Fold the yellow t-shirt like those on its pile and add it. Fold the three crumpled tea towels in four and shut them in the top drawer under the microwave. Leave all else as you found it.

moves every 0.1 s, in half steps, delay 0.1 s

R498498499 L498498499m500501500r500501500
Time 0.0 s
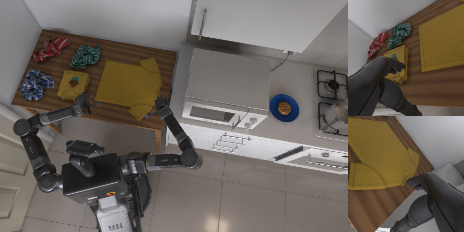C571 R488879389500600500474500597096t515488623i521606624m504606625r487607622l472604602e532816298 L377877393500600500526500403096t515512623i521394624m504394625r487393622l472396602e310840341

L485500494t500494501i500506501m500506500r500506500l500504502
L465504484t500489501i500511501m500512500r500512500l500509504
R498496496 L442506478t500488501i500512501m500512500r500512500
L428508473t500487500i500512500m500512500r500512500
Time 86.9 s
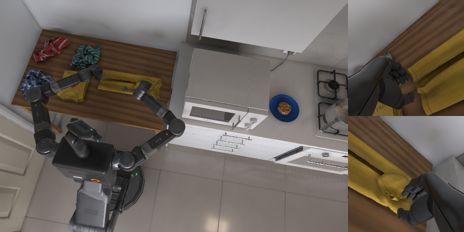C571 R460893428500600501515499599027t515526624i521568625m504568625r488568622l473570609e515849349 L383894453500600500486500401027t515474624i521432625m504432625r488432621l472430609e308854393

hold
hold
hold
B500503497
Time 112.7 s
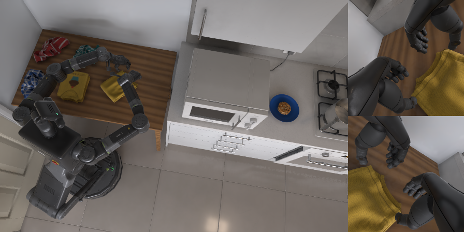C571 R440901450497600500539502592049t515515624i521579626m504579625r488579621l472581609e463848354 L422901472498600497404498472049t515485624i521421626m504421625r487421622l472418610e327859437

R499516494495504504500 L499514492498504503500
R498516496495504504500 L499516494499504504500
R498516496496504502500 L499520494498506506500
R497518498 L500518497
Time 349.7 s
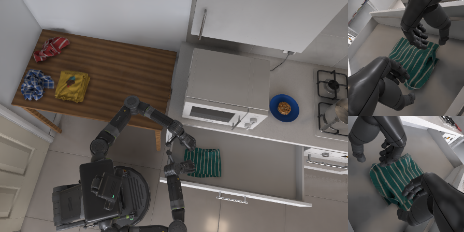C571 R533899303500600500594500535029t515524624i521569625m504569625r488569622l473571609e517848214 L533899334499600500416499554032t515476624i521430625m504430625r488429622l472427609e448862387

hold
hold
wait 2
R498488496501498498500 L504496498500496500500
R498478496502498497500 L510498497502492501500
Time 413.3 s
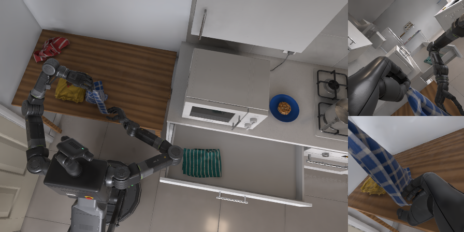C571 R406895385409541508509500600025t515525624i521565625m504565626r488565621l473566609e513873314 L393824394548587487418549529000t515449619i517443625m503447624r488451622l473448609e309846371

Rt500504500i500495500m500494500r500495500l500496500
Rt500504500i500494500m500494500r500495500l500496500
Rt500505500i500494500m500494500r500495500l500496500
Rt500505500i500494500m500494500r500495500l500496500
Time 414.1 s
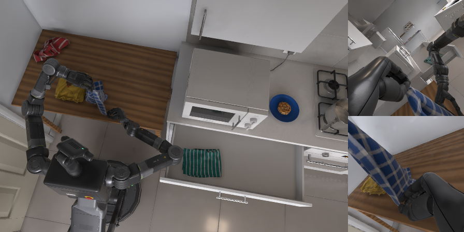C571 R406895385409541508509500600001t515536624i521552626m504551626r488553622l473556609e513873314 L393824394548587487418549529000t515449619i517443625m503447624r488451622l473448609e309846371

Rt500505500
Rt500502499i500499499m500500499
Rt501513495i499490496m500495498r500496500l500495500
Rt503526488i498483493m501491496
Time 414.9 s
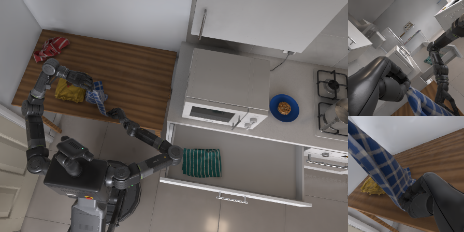C571 R406895385409541508509500600000t514545622i522548625m505548625r488547622l473549609e513873314 L393824394548587487418549529000t515449619i517443625m503447624r488451622l473448609e309846371

hold
Rt506528485i498484491m500493495r500504500l500504500
R501494498t506527485 L498496499
R508482499501500496500t506527485i497480490m501491495r500499500l500499500 L497490498500494497500
R516470499501502491500t507529483i498478489m502490495 L492482497499488494500
R518462499503504490500 L490478497499486494500
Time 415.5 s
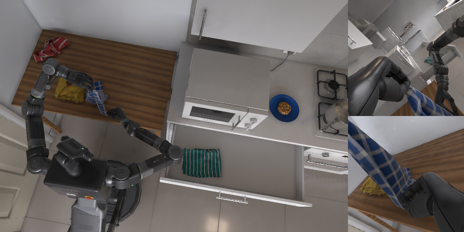C571 R407893385409541508509500600000t513547622i521550625m503548624r487550622l473552609e514871313 L393824394549587488418550528000t515449619i517443625m503447624r488451622l473448609e309846371

R520460497503504490500t506528484i497481490m500492495r500503500l500503500 L488476499499484494500
R521456498501504488500t504520489i498486494m499495497 L491474499500482493500
R524452500501504488500t502512493i499491496m499497498 L488472499499480492500
R526446499502504487500t501503497i500496498m500500499 L488472499499480492500
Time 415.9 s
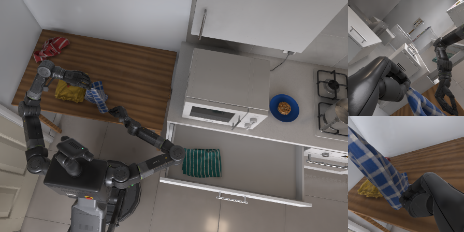C571 R411886385413548511511498599000t513547622i521550625m504549625r487550622l473552609e516863312 L391819394553584493418554518000t515449619i517443625m503447624r488451622l473448609e305846370

R526444499502504487500t501495500i501499500m500502501 L488472499499478492500
R528442498503506485500i501500500 L488470499499478492500
R528440498503506485500 L487468498499476492500e469486485
R528438498503506485500 L487468498499476492500e467484484
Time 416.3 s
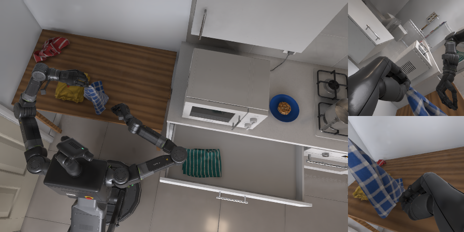C571 R417875385418556515515495599000t514543621i522551626m503551625r487551622l473553609e518855309 L389814395559581501419559505000t515449619i517443625m503447624r488451622l473448609e299845368

R526434499503506485500 L487468498499474492500
R527434500503506485500i500502501m500499500 L487470501499474492500
R529428501505506484500e501460491 L488468499500472490500
R528430498504506481500m500499499e499460494 L488470499500472490500
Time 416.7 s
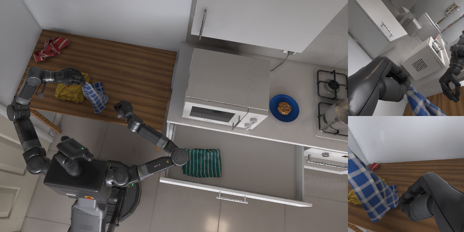C571 R424862386426564520518491598000t513541622i522548625m503551626r487551622l473553609e519847307 L387807395562578511423563490000t515449619i517443625m503447624r488451622l473448609e293842364

R527426497506508482500e498462496 L488468499500472490500
R526426499510508483500t501510497i499496498m501497498 L488466499499470492500
R526428499513508482500t502510497i499495498 L488470499500468493500
R528424498514508481500t501500500i500501500m500499500 L487468501502468494500
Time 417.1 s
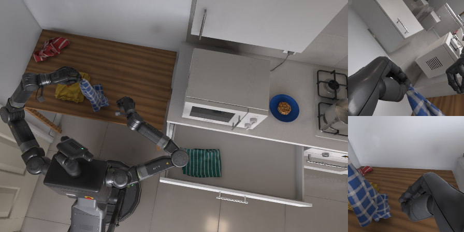C571 R430848386435572526522484596000t513542622i522549625m503550625r487551622l473553609e519840306 L385801396564574523431568474000t515449619i517443625m503447624r488451622l473448609e287838360

R527422497513508479500m500499500 L490470500501468496500
R525424496514508481500 L492470501499468494500
R524426498513508482500t501501500 L492472501499468494500
R524424498513508482500e490468503 L490472503502468494500
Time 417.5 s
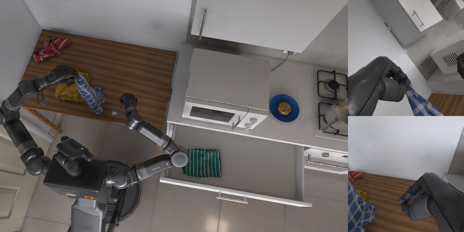C571 R436833386448577537524472593000t513541622i522548625m504550625r487551622l473553609e518834306 L383795397559571538441570460000t515449619i517443625m503447624r488451622l473448609e284832357

R521424498514508481500e489462502 L490472500502468494500
R518426499514508481500 L493476500501470496500
R516430499513508482500 L494478498501470496500
R513434499512508484500 L496482499499472494500
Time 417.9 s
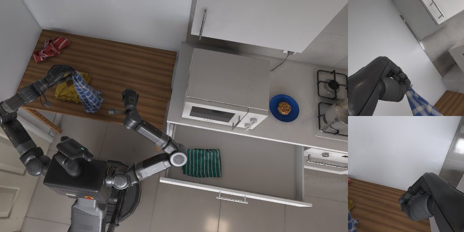C571 R441818386460579547524460588000t513541622i522548625m504550625r487551622l473553609e516827306 L381790399552568551455573448000t515449619i517443625m503447624r488451622l473448609e285826355

R513434499513508482500 L497482498500472493500
R510436500516506482500 L498484496502474494500
R508438499520506483500 L496484495501474496500
R507442498520506483500e491478496 L496486495501476496500e512472497
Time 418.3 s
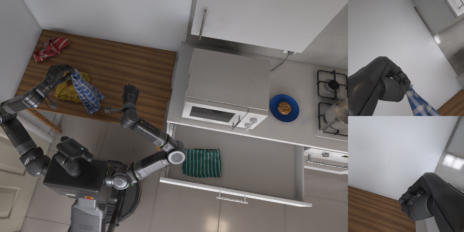C571 R445805387473578556523449583000t513541622i522548625m504550625r487551622l473553609e513821308 L380787399544566560469575441000t515449619i517443625m503447624r488451622l473448609e287821355

R507444498520506483500e491478496 L498488496501478496500e515472496
R506450499519504484500e491482499 L498490496501480496500
R504452501518504486500 L500490497501480496500
R503456502517504487500 L500494497500482497500
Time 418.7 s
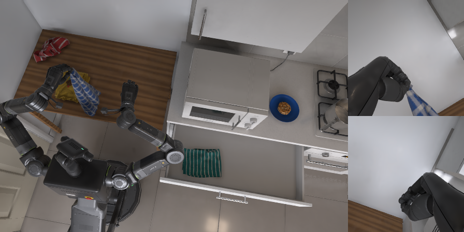C571 R447793388484572567519435574000t513541622i522548625m504550625r487551622l473553609e511817308 L379784399536565567482576437000t515449619i517443625m503447624r488451622l473448609e291815354

R502460501514504488500 L500494497500484497500
R500464500513504489500 L500494497501486496500
R500468497511504491500 L498494496501488496500
R500482497508502493500 L498496496501492498500
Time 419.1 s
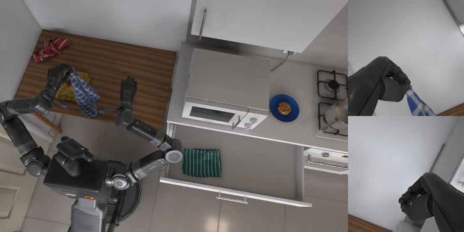C571 R448785389492566575515427566000t513541622i522548625m504550625r487551622l473553609e509814309 L379783399530564571491576435000t515449619i517443625m503447624r488451622l473448609e294812354

hold
hold
R498498499
hold
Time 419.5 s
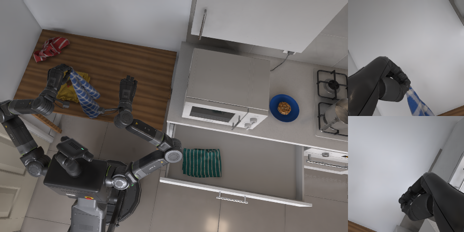C571 R448783389495564577513424564000t513541622i522548625m504550625r487551622l473553609e509814309 L379783399528563572494576436000t515449619i517443625m503447624r488451622l473448609e295811354

hold
L500498497
hold
hold
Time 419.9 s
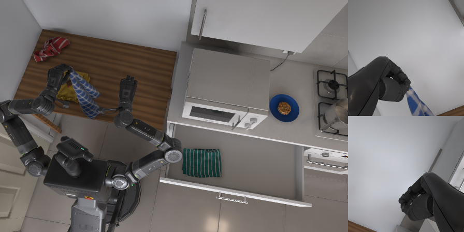C571 R448783389495564577513424564000t513541622i522548625m504550625r487551622l473553609e509814309 L379783399528563572494576436000t515449619i517443625m503447624r488451622l473448609e295811354

Ri501503501
hold
hold
hold
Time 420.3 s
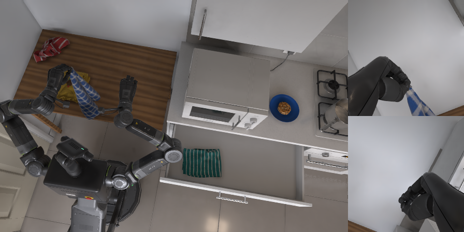C571 R448783389495564577513424564000t513541622i522549625m504550625r487551622l473553609e509814309 L379783399528563572494576435000t515449619i517443625m503447624r488451622l473448609e295811354

Ri500501500
hold
hold
hold
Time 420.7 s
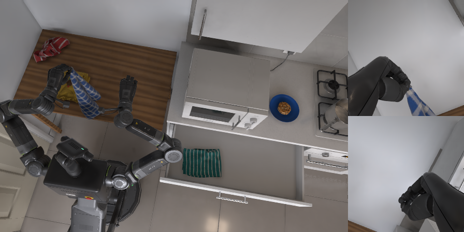C571 R448783389495564577513424564000t513541622i522548625m504550625r487551622l473553609e509814309 L379783399528563572494576435000t515449619i517443625m503447624r488451622l473448609e295811354

hold
hold
hold
hold
